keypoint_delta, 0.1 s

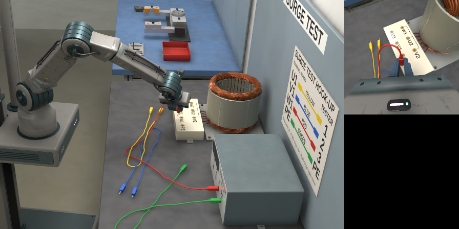R 71 1002 1711, 19 78 59, 96 -1 -29, 12. Base. Camera 1115, 2 52 86, 100 -5 0

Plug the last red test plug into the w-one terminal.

R491529505545456531521457534 B500500500
